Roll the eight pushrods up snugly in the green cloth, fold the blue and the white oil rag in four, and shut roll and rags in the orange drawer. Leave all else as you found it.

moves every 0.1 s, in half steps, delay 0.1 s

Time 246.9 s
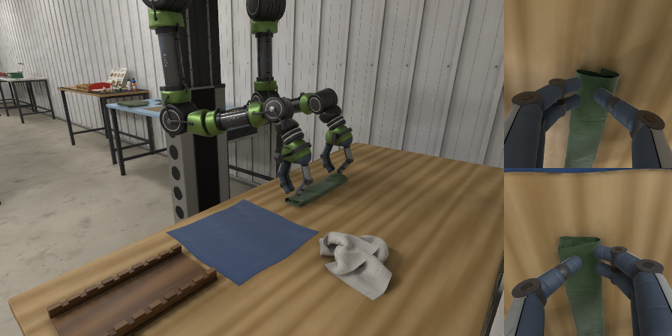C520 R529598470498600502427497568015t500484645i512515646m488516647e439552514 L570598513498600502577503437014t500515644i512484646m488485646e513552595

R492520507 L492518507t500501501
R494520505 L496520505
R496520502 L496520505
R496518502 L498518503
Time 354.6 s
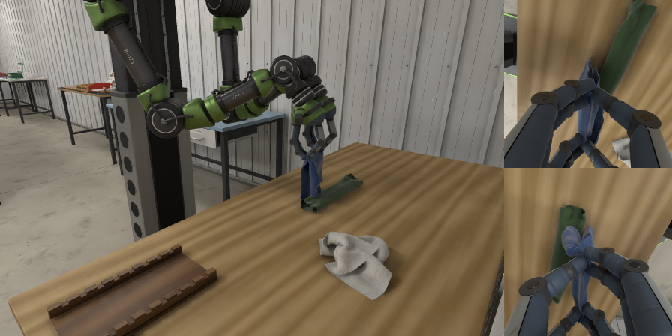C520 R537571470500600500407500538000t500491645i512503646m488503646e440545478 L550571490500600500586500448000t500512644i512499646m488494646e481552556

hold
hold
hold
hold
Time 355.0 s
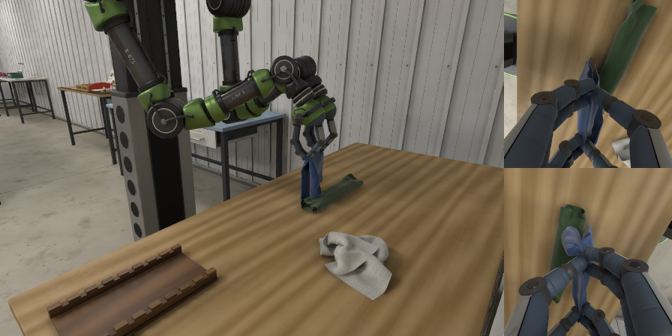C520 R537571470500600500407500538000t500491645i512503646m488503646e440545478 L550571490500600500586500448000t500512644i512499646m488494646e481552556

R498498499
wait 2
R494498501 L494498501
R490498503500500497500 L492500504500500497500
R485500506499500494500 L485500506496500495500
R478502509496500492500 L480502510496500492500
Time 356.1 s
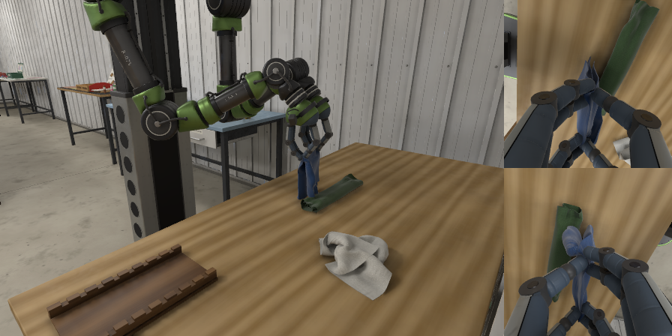C520 R534572472505600498407505537000t500491645i512503646m488503646e434547479 L547571492504600497586495449000t500512644i512499646m488494646e476552561

R472518514494498488500 L471520516494504488500
R472520514496498489500 L474522515493504490500
R472522514496498489500 L474524515493504490500
R472524514496496489500 L474524515493502490500
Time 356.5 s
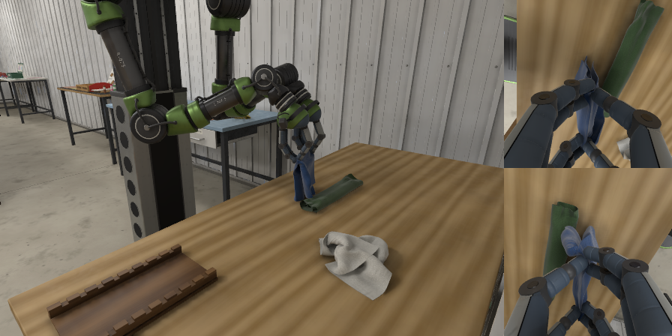C520 R530574474511599496408512536000t500491645i512503646m488503646e426549479 L543574494510599494584488448000t500512644i512499646m488494646e470551569

R473524512496498489500 L474524515494502491500
R473524512497498490500 L474524515494502491500
R473524512497498490500 L475526514496502492500
R475526514 L475526514495502494500
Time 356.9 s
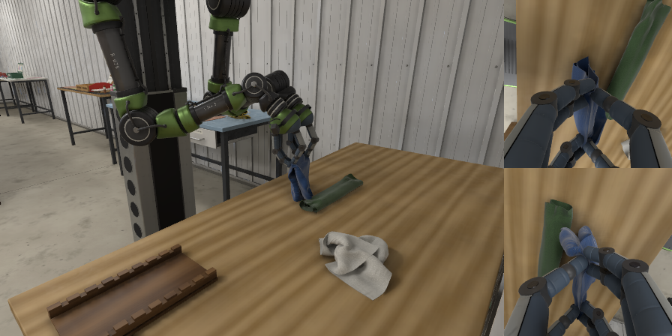C520 R526578477517598494408518535000t500491645i512503646m488503646e418551479 L539578497515598490583482447000t500512644i512499646m488494646e464549577

R476526512498498493500 L476528515495502494500
R476526512498500493500 L476526515495502494500
R476526512496500492500 L475528514496502492500
R475526514496500492500 L475528514496502492500
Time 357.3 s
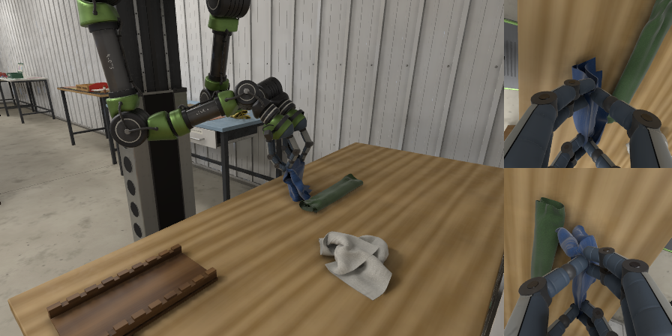C520 R523583479521597493408522533000t500491645i512503646m488503646e411552479 L536583499519597487582477447000t500512644i512499646m488494646e460547584

R475526514496498492500 L475528514495502494500
R476526512498498493500 L475528514495502494500
R476526512498498493500 L476528512495500494500
R476526512498500493500 L478528513496500492500
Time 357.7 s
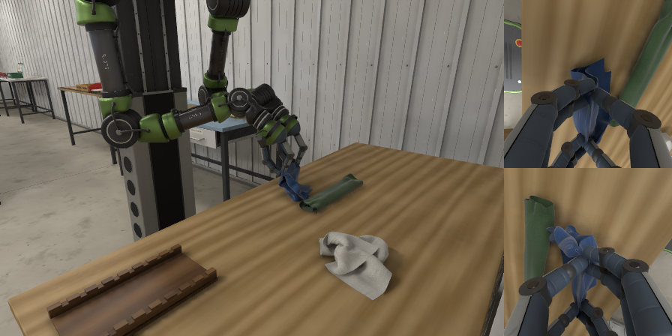C520 R520587481525596491409527532000t500491644i512503646m488503646e405552478 L532587501522596485580473447000t500512644i512499646m488494646e457544590

R476526512499500492500 L478528513
R476526512499498492500 L478526513496502495500
R478524513498498493500 L478526513496502495500
R479524512498498493500 L478524513496502495500
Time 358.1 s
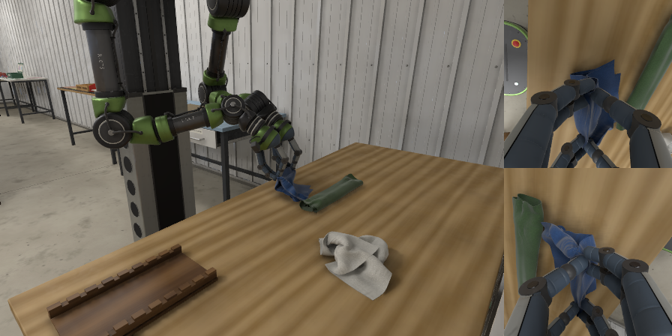C520 R516591483529595490410531532000t500491644i512503646m488503646e400552477 L529592503526595483579469447000t500512644i512499646m488494646e457542596

R480522510 L480522513
R480520510 L482520511498500496500
R483518510 L484518511
R484516508 L486516509
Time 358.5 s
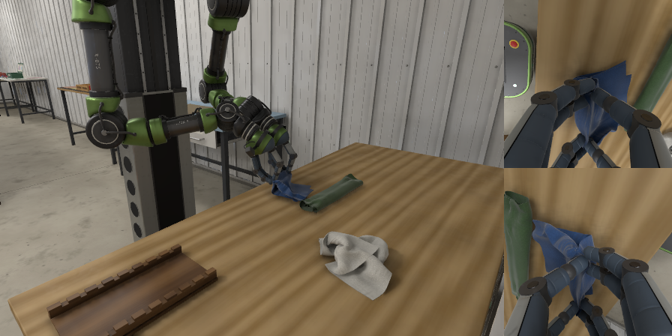C520 R513595485532594490411534531000t500491644i512503646m488503646e396552476 L526595505528594481578466447000t500512644i512499646m488495646e457539601

R487516508 L486516509
R487514508 L487514508
R487514508 L487514508
R487514508 L487514508
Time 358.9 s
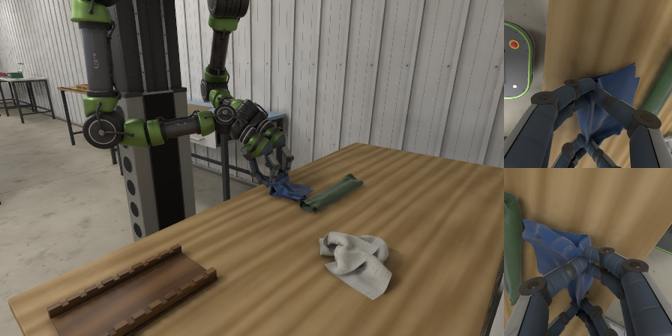C520 R511598486532594489411534531000t500491644i512503646m488503646e394552476 L524598506529594481578466447000t500512644i512499646m488495646e458538603

R487512508 L487512508
R488510506 L488512506
R489508504 L491508506
R493506502 L495506504
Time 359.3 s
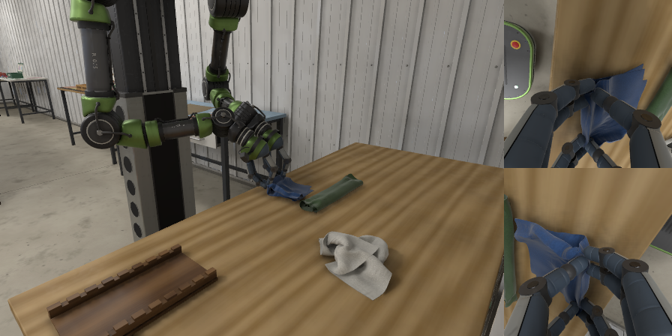C520 R509600488532594489411534531000t500491644i512503646m488503646e393552475 L522600507529594481578465447000t500512644i512499646m488495646e459537605

hold
R497502500
L497500500
hold
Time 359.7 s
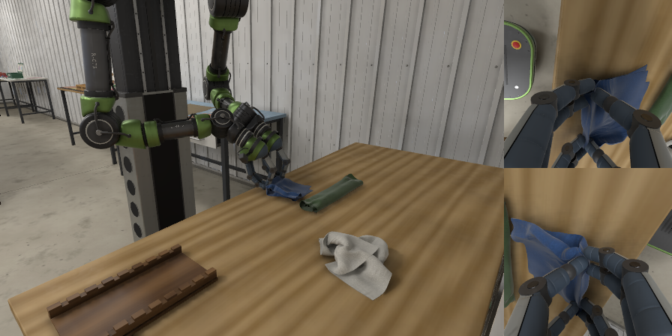C520 R509601488532594490411534531000t500491644i512503646m488503646e392552475 L521601508529594481578466447000t500512644i512499646m488495646e459537606

hold
hold
R494498501t500512494i500492495m500491495 L496498502t500488495i500508495m500508496
R493498502t500500498i500504499m500503499 L495498504t500498498i500495499m500497499
R489498504t500487501i500517501m500517501 L491498506t500510501i500481501m500485501
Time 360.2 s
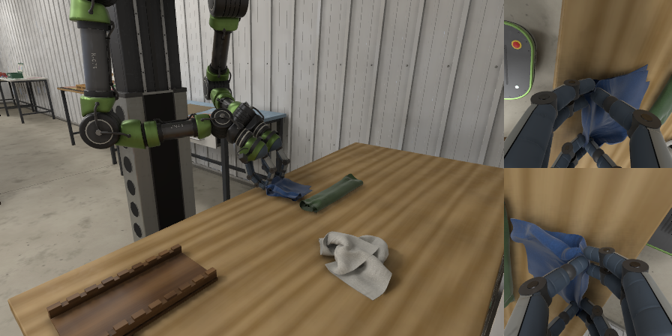C520 R508601488532594490411534531000t500491644i512503646m488503646e392551475 L521601508529594481578466447000t500512644i512499646m488494646e460537606

R489498504t500482502i500521501m500521501 L490498507t500515502i500477501m500482501
R490498507t500483502i500519501m500519501 L490498507t500515502i500479501m500482501
R490498507t500491501i500510500m500511500 L490498507t500508501i500488500m500490500
R490496507t500497500m500504500 L489498504i500495500m500496500
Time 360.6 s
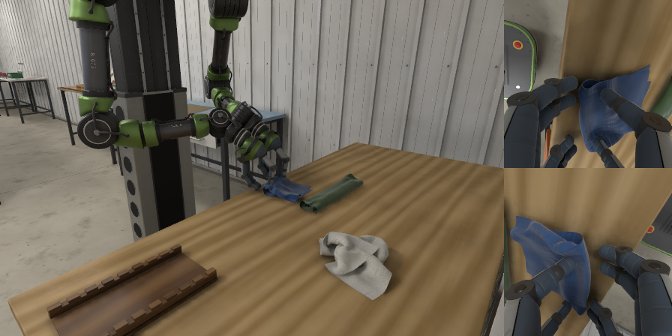C520 R507601489532594489411534531031t500475646i512523647m488523647e391551474 L519601509529594481578465448031t500525646i512477647m488476647e460536608

R491496506 L489498504i500499500
R491498506 L489498504m500501500
R489498504 L490498507
R488498506 L490498507
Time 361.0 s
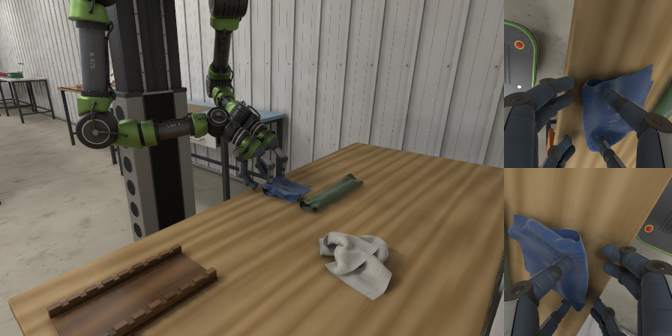C520 R505600490532594490411534531034t500474646i512525646m488525647e390551474 L518600510529594481578466447035t500526646i512475647m488475647e462535610

R488498506 L491498506
L492498504
hold
hold
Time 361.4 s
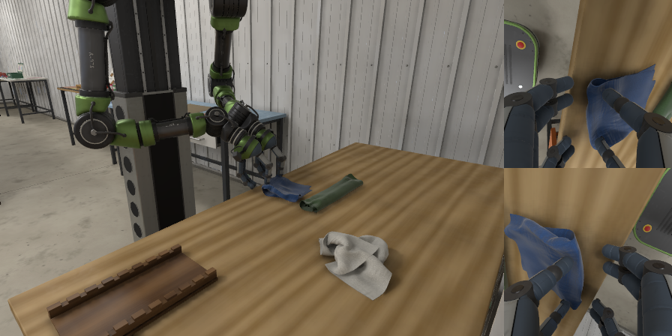C520 R504600491532594489411534531034t500474646i512525646m488525647e389551473 L516600511529594481578465447034t500526646i512475647m488475647e463535611

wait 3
R500500500 L500500500
hold
hold
R500500500
hold
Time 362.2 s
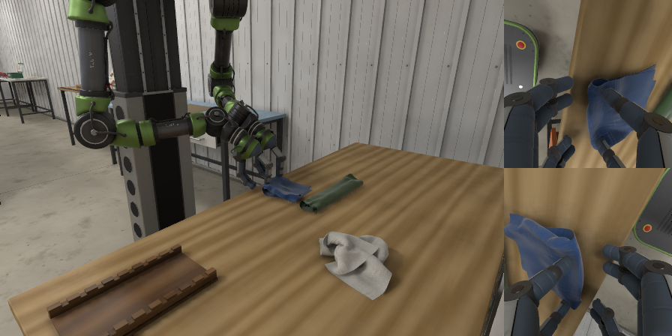C520 R504600491532594490411534531034t500474646i512525646m488525647e389551473 L517600511529594481578466447034t500526646i512475647m488475647e463534611

hold
R500496500 L500496500
R500492500 L498492499500500503500
R497484500500502503500 L497484500502500504500
R497478500501502506500 L497478500504500505500
R497470500502504507500 L497472500505500506500
